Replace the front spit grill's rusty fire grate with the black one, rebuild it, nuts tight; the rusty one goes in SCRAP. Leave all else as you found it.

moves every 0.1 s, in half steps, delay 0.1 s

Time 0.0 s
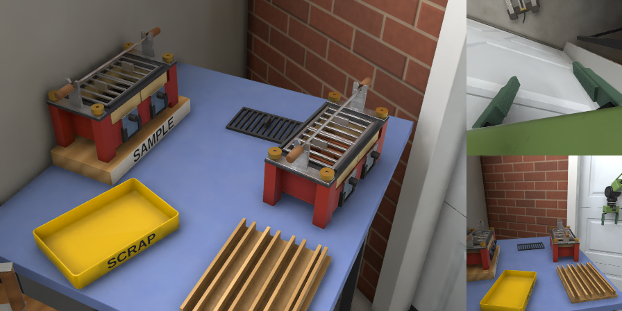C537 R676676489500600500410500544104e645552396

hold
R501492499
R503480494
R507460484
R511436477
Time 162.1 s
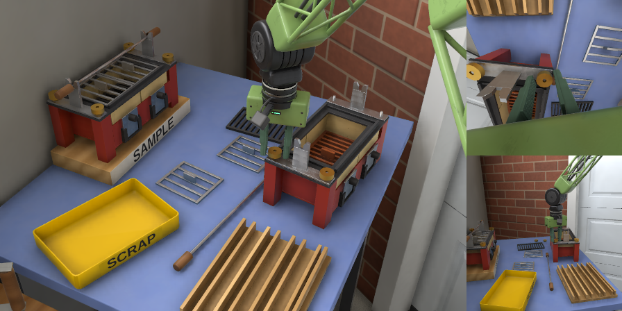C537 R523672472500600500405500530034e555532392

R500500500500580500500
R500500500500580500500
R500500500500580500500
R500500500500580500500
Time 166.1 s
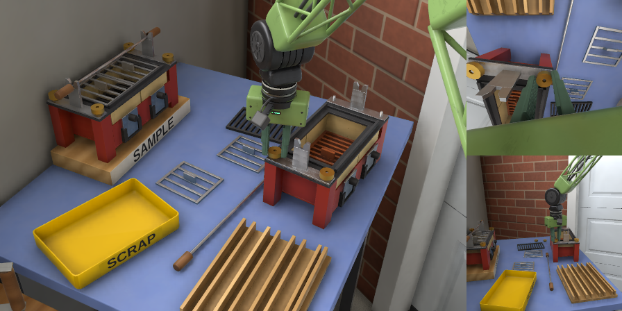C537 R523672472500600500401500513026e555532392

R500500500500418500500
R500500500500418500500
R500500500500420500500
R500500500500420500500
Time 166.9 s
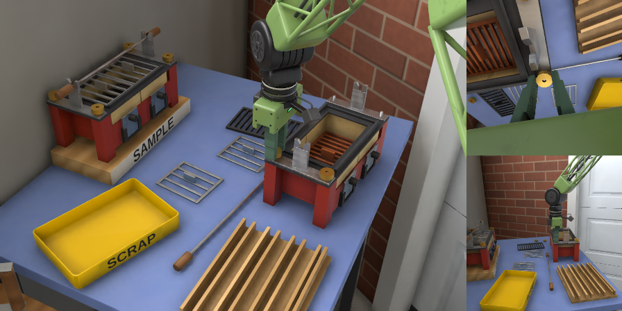C537 R523672472500600500455500411026e555532393

R500500500500418500500
R500500500500420500500
R500500500500420500500
R500500500500420500500
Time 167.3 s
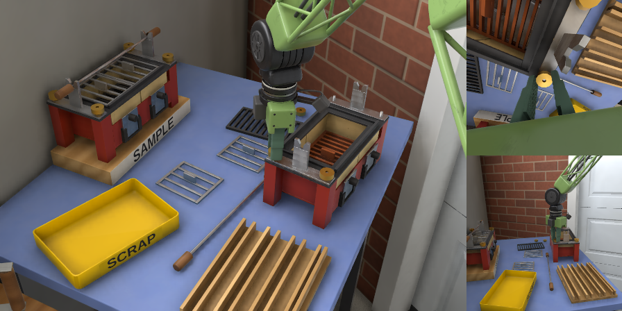C537 R523672472500600500516500401026e555532392

R500500500500420500500
R500500500500420500500
R500500500500420500500
R500500500500418500500
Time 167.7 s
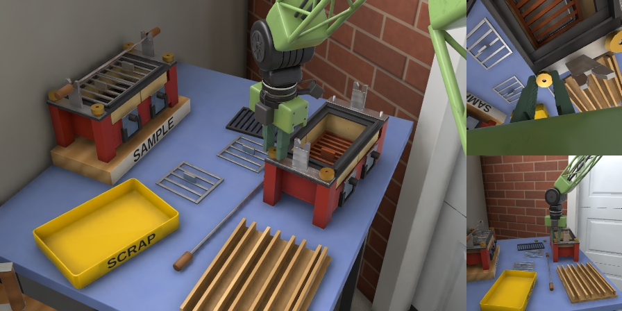C537 R523672472500600500564500423026e555532392

R500500500500418500500
R500500500500420500500
R500500500500420500500
R500500500500428500500
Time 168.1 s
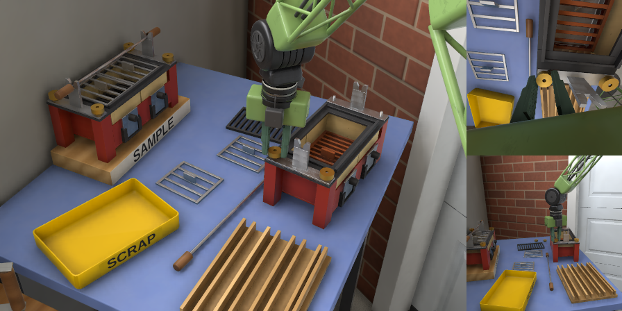C537 R523672472500600500597500475026e556532392

R500500500500458500500
R500500500500486500500
hold
hold
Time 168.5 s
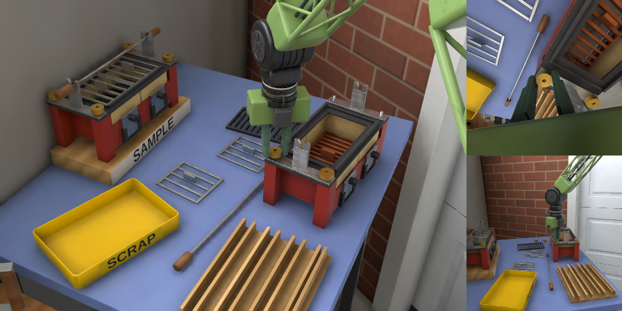C537 R523672472500600500599500517026e556532392

R500500500500500500510
R500500500500500500507
hold
hold
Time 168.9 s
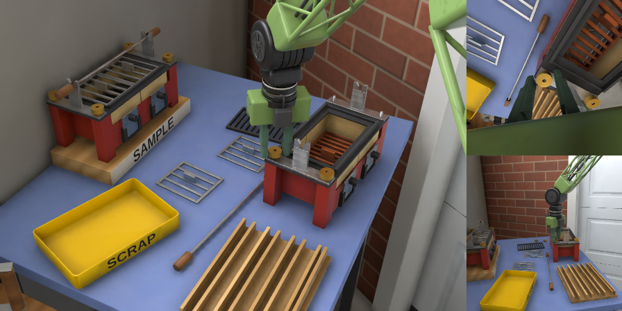C537 R523672472500600500599500517033e556532392

R500500500500508500500
R500500500500538500500
R500500500500568500500
R500500500500578500500
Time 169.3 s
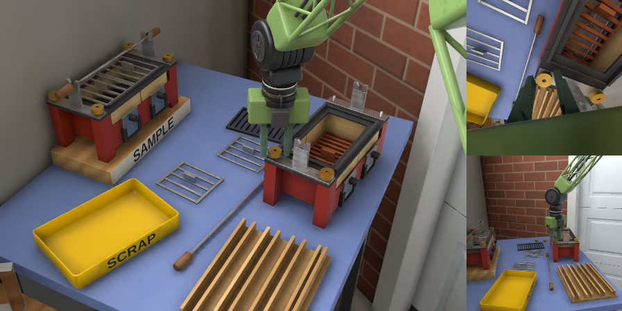C537 R523672472500600500600500497033e556532392

R500500500500580500500
R500500500500580500500
R500500500500580500500
R500500500500582500500
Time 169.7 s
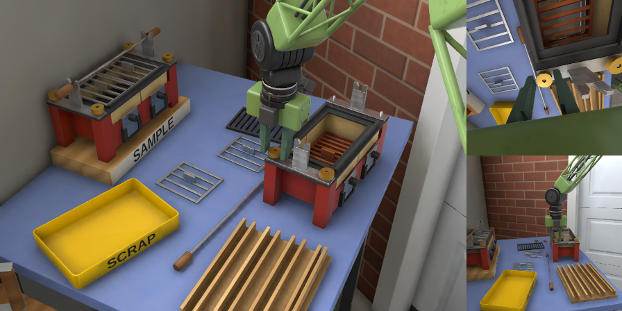C537 R523672472500600500580500440033e556532392

R500500500500582500500
R500500500500580500500
R500500500500580500500
R500500500500580500500
